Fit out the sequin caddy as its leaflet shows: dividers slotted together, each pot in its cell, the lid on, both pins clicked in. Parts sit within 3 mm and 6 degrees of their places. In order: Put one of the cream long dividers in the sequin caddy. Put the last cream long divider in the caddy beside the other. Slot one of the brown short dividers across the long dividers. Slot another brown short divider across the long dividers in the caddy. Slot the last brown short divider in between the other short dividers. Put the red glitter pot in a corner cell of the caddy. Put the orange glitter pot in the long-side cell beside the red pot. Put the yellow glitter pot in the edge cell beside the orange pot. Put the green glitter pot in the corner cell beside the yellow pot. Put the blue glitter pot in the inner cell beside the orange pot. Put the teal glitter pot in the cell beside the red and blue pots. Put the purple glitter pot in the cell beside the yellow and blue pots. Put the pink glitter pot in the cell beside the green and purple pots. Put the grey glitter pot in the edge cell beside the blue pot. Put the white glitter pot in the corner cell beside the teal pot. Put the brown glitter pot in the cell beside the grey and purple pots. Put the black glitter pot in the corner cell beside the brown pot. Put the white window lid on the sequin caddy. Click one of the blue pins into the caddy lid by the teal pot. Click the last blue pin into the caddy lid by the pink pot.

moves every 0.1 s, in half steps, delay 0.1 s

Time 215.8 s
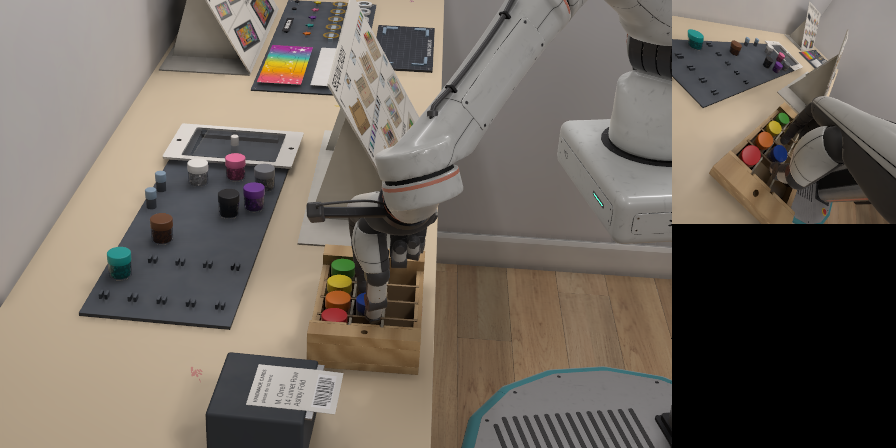C529 R518701562500600505486495599023t521535677i522598678m509561602r486558592l470556582e588595600

R496460504500498500500m500501503
R490450508500496500500
R469458515498490502500
R443474524498482504500
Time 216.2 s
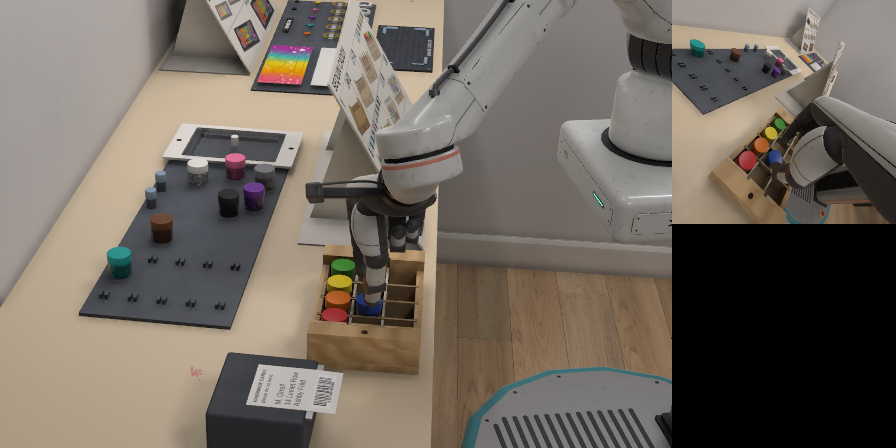C529 R517694563500600505485495599023t521535677i522598678m509562605r486557594l469556584e589592602

R421492533500476504500
R407500538500472506500
R401504540498470506500
R402504542496468506500
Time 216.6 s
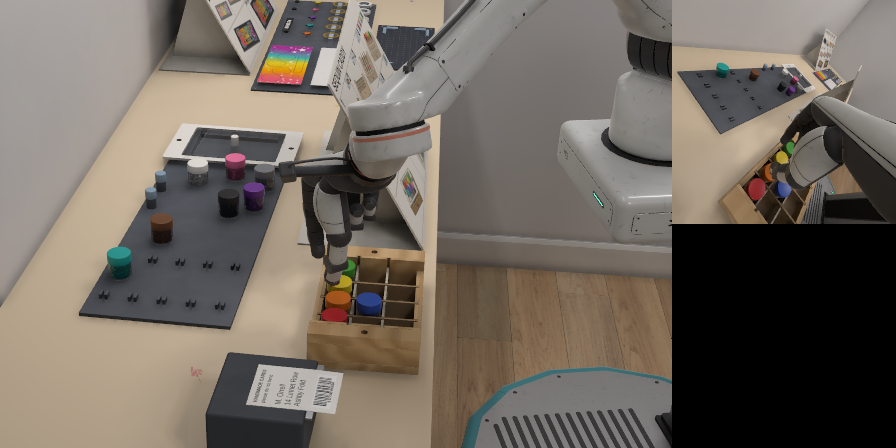C529 R501691569497600504468495595023t521535677i522598678m509562605r486557594l470556584e585591606

R402504542496470508500
R403504540496470508500
R403504540496470508500
R402504542496470508500
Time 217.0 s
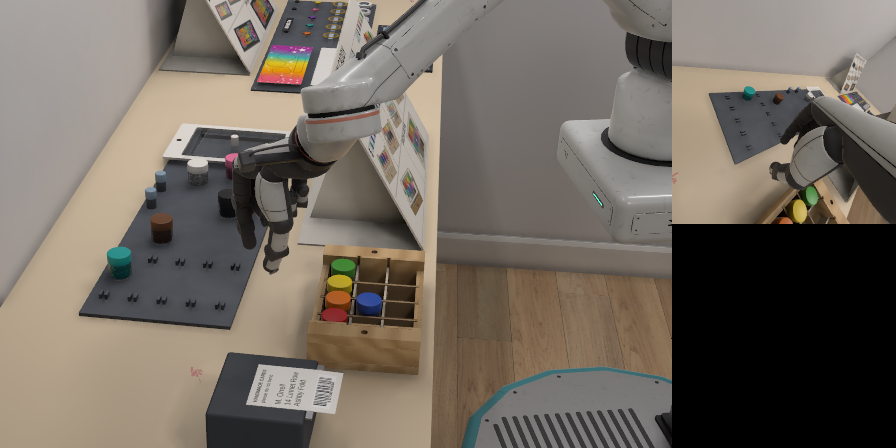C529 R479693577494600501448496585023t521535677i522598678m509562605r486557594l470556584e579591612

R401504540494470508500
R399504540494468508500
R400504542494468508500
R404504542494470506500
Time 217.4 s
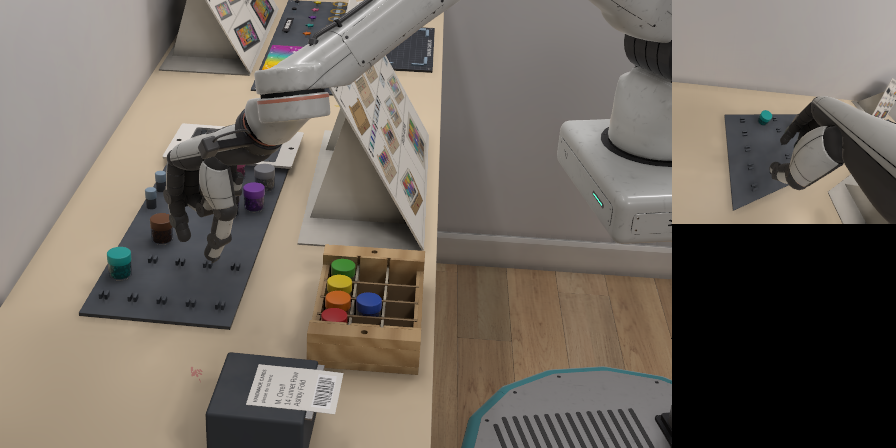C529 R457694585491600496430496571023t521535677i522598678m509562605r486557594l470556584e572594619

R409504538494474506500
R421504533494476506500
R447504524496484506500
R474502513496492506500
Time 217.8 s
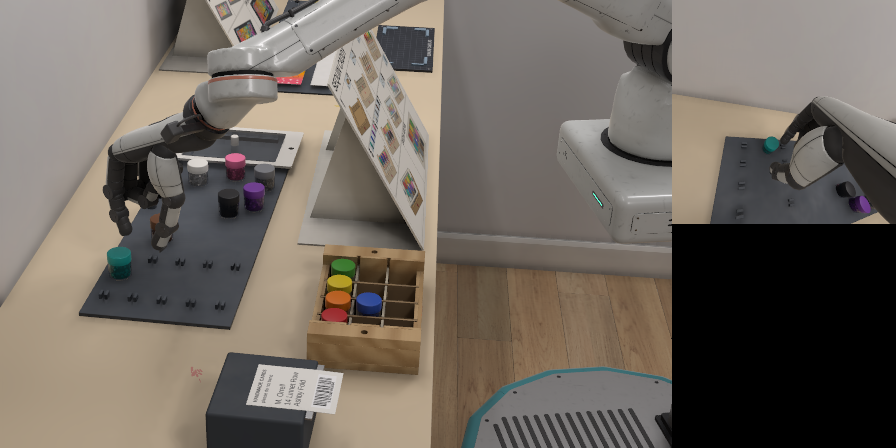C529 R437696593491599491416497555023t521535677i522598678m509562605r486557594l470556584e564601625

R488500504
R494500502
R498500502500500502500
hold
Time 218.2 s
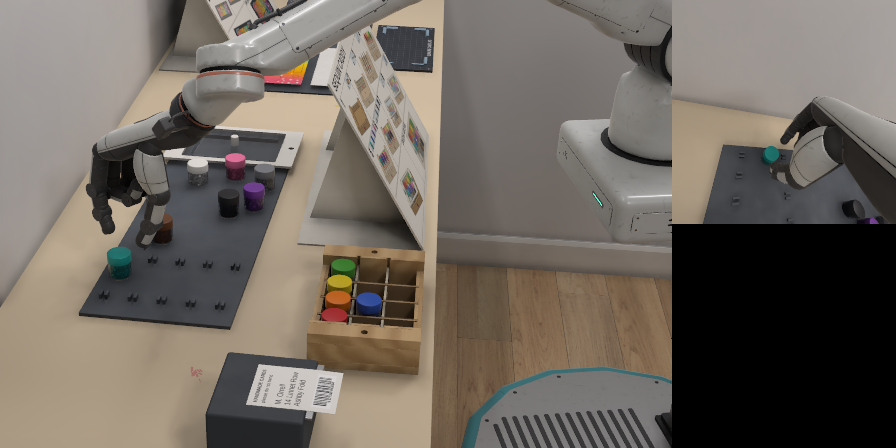C529 R433697594489599489415496552023t521535677i522598678m509562605r486557594l470556584e562603627

hold
hold
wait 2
R498502504
R496510504
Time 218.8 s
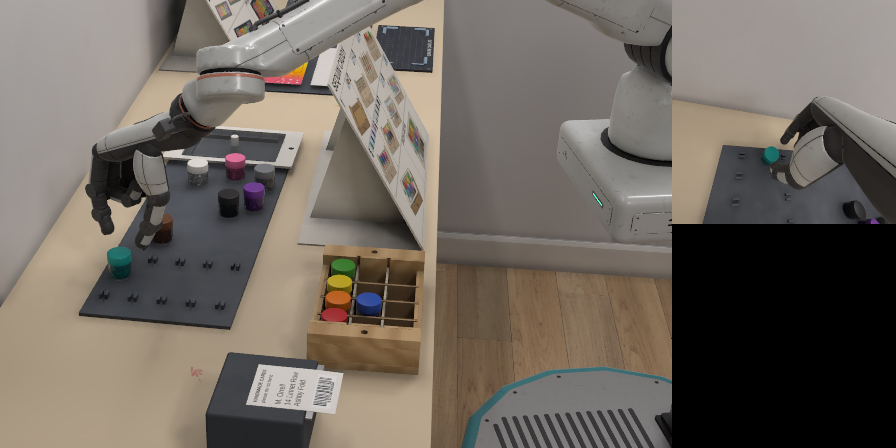C529 R433697594488599490415495552023t521535677i522598678m509562605r486557594l470556584e562603627

R496522504
R498528502
R500522502498500500500
R502514502
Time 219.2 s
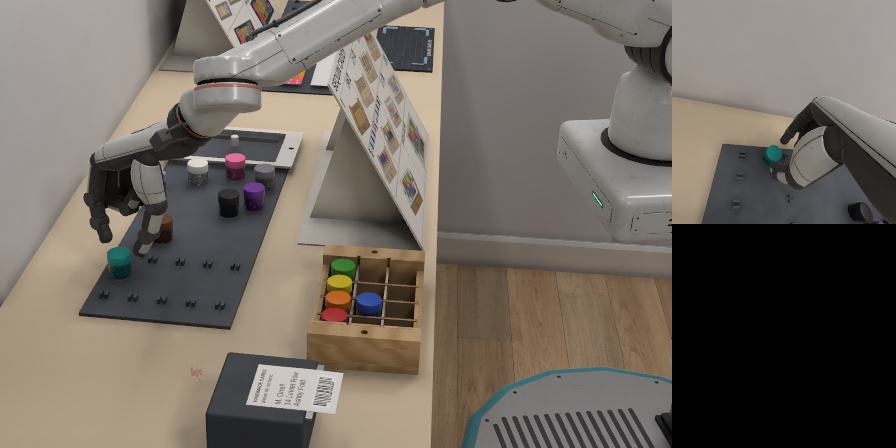C529 R432701594489599490414496552023t521535677i522598678m509562605r486557594l470556584e561606626

R502504504
hold
hold
hold
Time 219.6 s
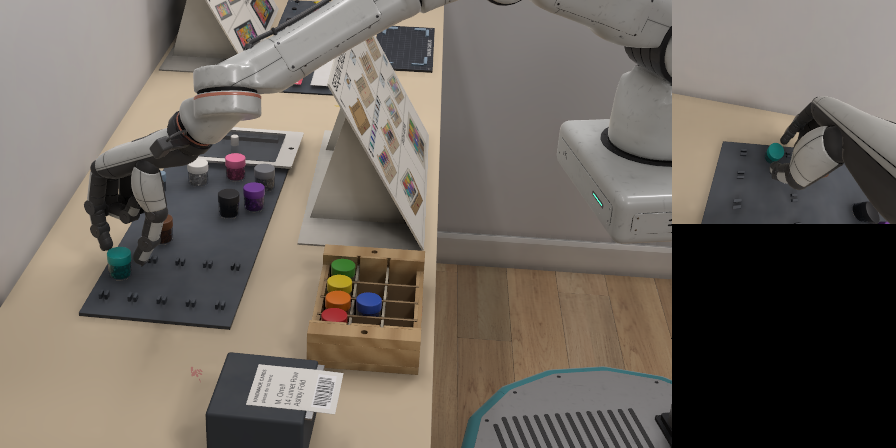C529 R432704595489599489414496552023t521535677i522598678m509562605r486557594l470556584e560607627

R502500502t500503500i499499500
Rt500505500i499497500
Ri500496500
R502496502t500504500i500496500
Rt500504500i500496500
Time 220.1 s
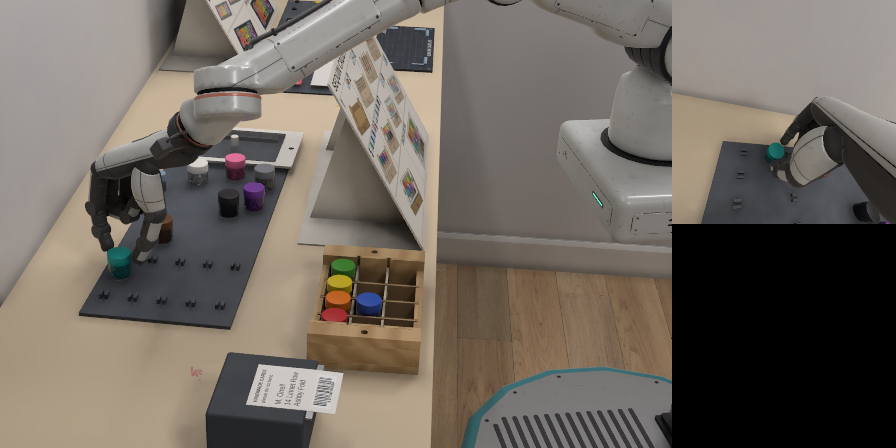C529 R432704595489599489414496552018t521540676i521596678m509562605r486557594l470556584e560607627

Rt500504500i500496500
R502496502t500504500i500496500
Rt500499500i500499500
Rt500503499i500496499m500500499r500500499l501500499
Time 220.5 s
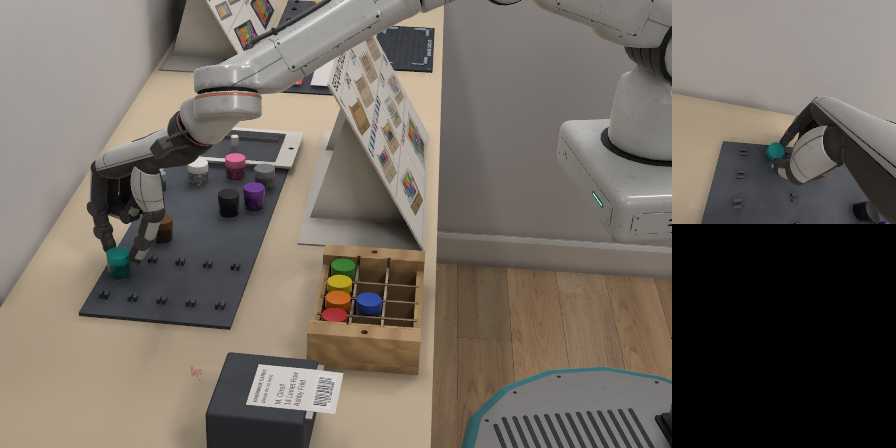C529 R432704595489599489414496552013t521543677i522593678m509562605r486557594l470556584e560606627

R502494502t501506498i501494498m500499495r500500496l501500496
R502486502
R504476500t501507499i501494499m500500495r500500496l501501496
R516464495m500500495r500500496l501501497
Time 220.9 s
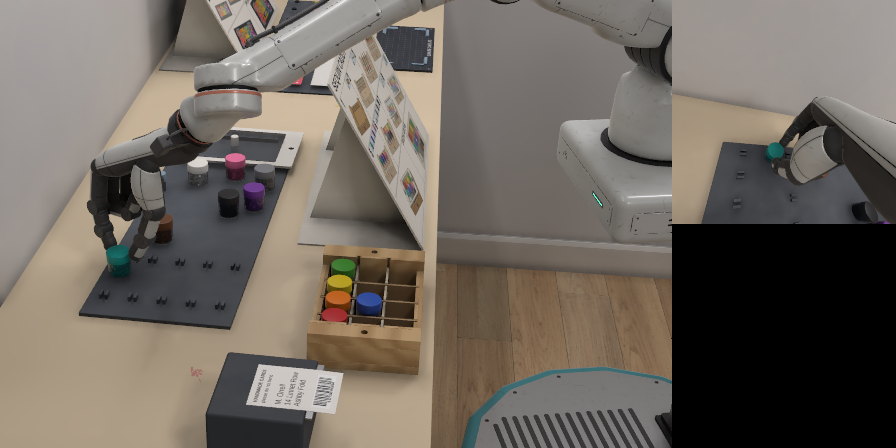C529 R432703595489599489414496552010t521544676i522591677m509561601r486557590l470556581e561606627

R534458487r499500496l501501497
R561462474t501508498i501492498m500500496r499501496l500501497
R585476463500498500500t501509498i501491498m500500496r500501496l500500497
R596486458t501510497i501490497m500500496r500501496l500501497
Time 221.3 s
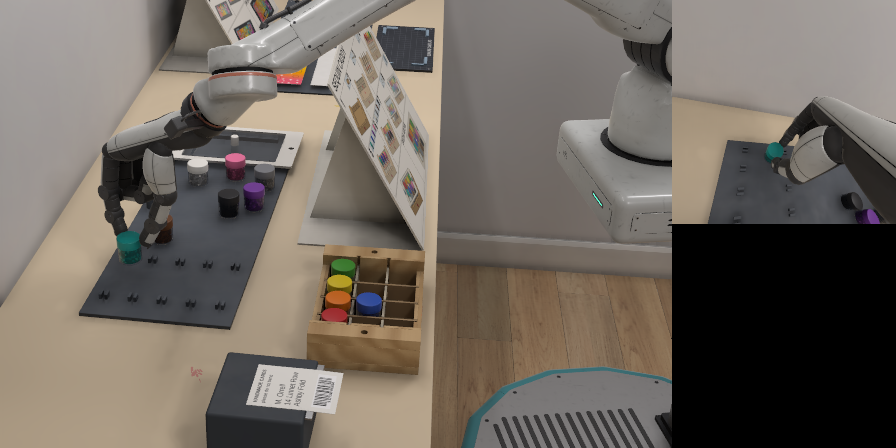C529 R439695591488599489414496552010t521545677i522591678m509562596r486557586l470558577e566597626

R600488456t501511497i501489497m500500496r500501496l500501497
R604490454t501512497i501488497m500501497
R604490454498498498500r499502498l500501498
R604490454m500502498
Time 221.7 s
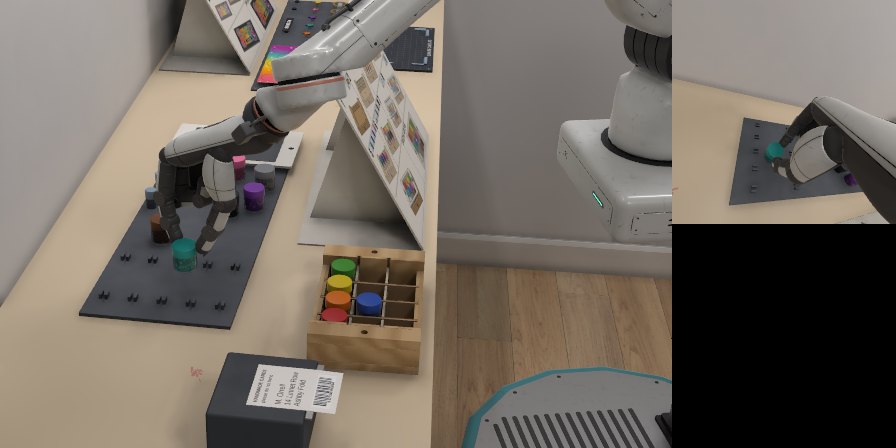C529 R460692581487598488414495551009t521545676i522590678m509562591r486558581l469559573e579584624

R606488454r499502499
R604488454
R602490454
R604490454498498496500
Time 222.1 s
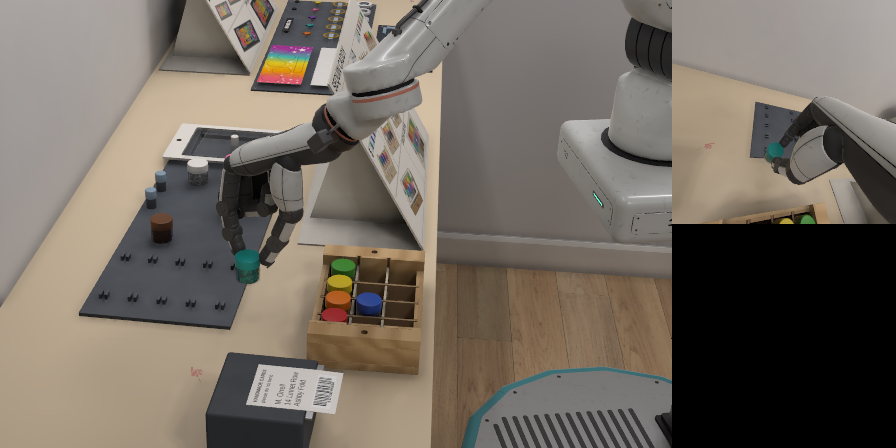C529 R482690571487598487414495550010t521545676i521590678m510564589r485560580l469560572e591575622

R604490454
R602490454
R600492454500498498500
R585498463
